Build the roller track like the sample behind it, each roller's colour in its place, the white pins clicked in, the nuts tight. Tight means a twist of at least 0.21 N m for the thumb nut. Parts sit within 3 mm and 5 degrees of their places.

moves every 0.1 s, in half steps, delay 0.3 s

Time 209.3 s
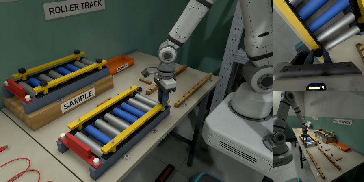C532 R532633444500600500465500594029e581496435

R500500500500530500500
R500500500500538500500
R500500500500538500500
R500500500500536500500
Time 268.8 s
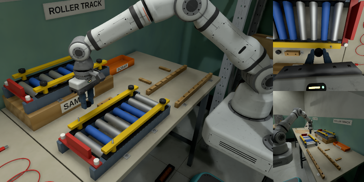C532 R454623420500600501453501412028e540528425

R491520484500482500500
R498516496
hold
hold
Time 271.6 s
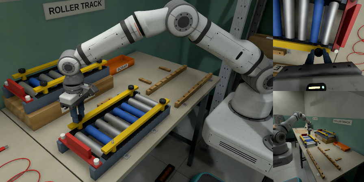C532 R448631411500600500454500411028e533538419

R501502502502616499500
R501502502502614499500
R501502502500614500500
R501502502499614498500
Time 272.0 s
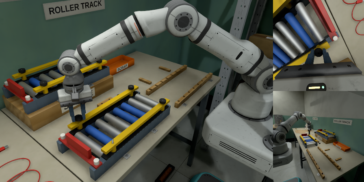C532 R448631411500600500405500469028e533538419

R501502502499616498500
R501502502501616497500
R501502502501614497500
R501502502500614500500
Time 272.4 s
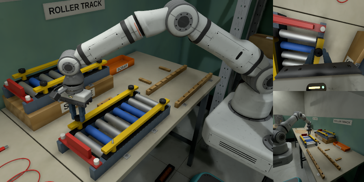C532 R448631411499600500411499546028e533538419

R503502501500614500500
R503502501500614500500
R503502501499614498500
R503502501499614498500
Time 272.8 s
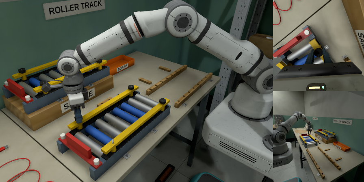C532 R448631411500600500470500595027e533538419

R500502500499612498500
R500502500502612499500
R500502500502614499500
R500502500500614500500
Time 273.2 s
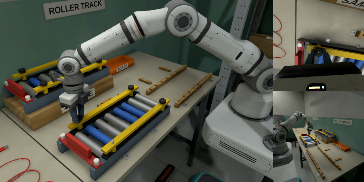C532 R448631411500600500547500588027e533538419

R500502500500614500500
R500502500499614498500
R500502500499614498500
R500502500499612498500
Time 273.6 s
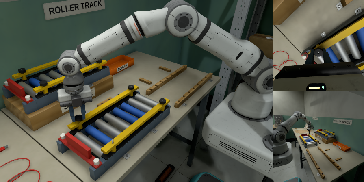C532 R448631411499600500596500529027e533538419

R500502500499612498500
R500502500499614498500
R500502500499606498500
R500502500499570498500
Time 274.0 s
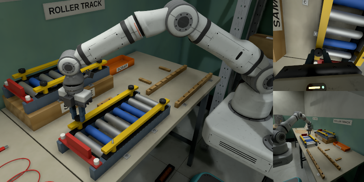C532 R448631411499600500588501453027e533538419

hold
R500502500500506500500
hold
hold
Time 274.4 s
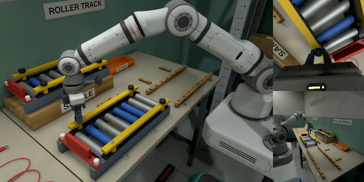C532 R448631411500600500539500408027e533538419

hold
R500502500500488500510
R500502500500470500500
R500502500500436500500
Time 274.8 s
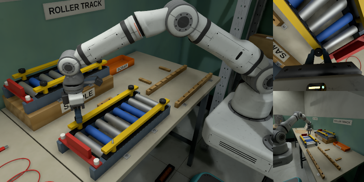C532 R448631411500600500536501407027e533538419

R500500500500404500500
R500498500500388500500
R500498500500384500500
R500500500500384500500
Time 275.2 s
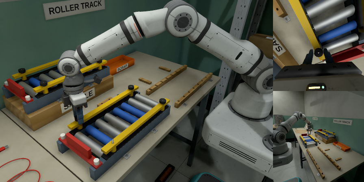C532 R448632411500600501562501421037e533538419

R500500500499384498500
R500500500497384499500
R500500500498384501500
R502500499500384500500
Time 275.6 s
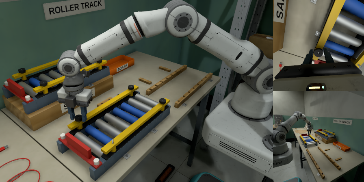C532 R448632411500600501600500490037e533538419

R502498499500384500500
R500500500500384500500
R501500502498384501500
R500500500500384500500
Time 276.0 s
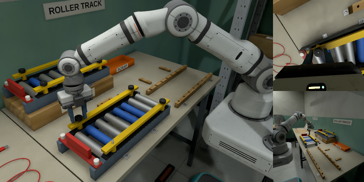C532 R448632411500600500576500565037e533538419

R500498500500384500500
R500500500500384500500
R500500500498384501500
R500500500500384500500
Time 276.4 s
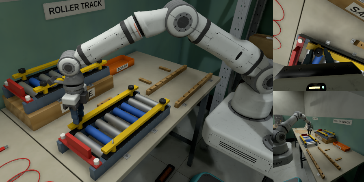C532 R448632411500600500505500600037e533538419

R500500500500384500500
R500498500500382500500
R500500500498384501500
R500500500498384501500
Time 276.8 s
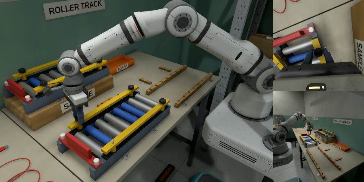C532 R448632411500600500432500573037e533538419

R502500499500384500500
R500498500500384500500
R500498500500384500500
R500500500498384501500
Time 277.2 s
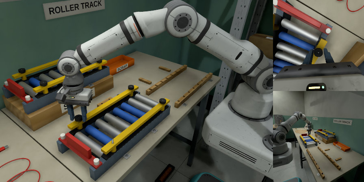C532 R448632411500600500400500501037e533538420

R502500499498384501500
R502500499500384500500
R501500502501390502500
R500500500500428500500
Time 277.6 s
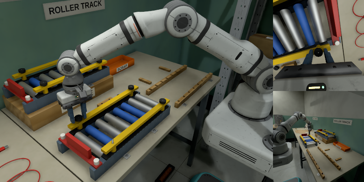C532 R448632411500600500430500428037e533539419

R500498500498470501500
hold
hold
hold
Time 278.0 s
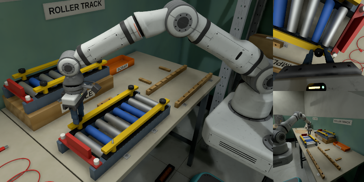C532 R448632411500600501485501401037e533538419

R500500500500516500482
R500500500502536499500
R500500500502568499500
R500500500500596500500
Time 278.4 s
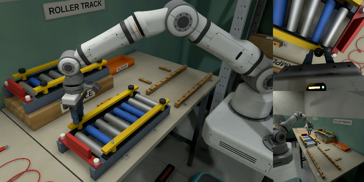C532 R448632411500600500485500401037e533538419

R500500500500612500500
R500500500500616500500
R500500500500616500500
R500500500502616499500
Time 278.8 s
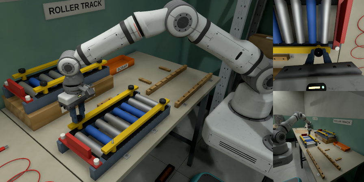C532 R448632411500600500438500422027e533538419

R500500500502616499500
R500500500502616499500
R500500500502616499500
R500500500502616499500
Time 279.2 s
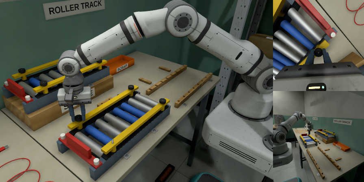C532 R448632411500600500400500490027e533538419

R500500500501616497500
R500500500501610497500
R500500500499586498500
R500500500499558498500
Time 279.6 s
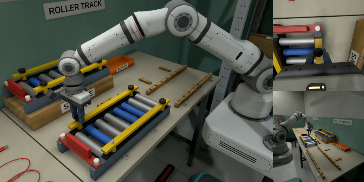C532 R448632411499600500424499565027e533538419

R500500500500542500500
R500500500500538500500
R500500500499538498500
R500500500499544498500
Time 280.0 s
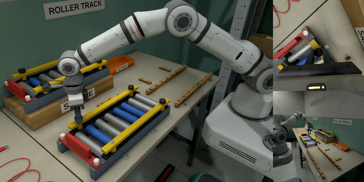C532 R448632411500600500469499595027e533538419

R500500500500568500500
R500500500500596500500
R500500500499612498500
R500500500499610498500
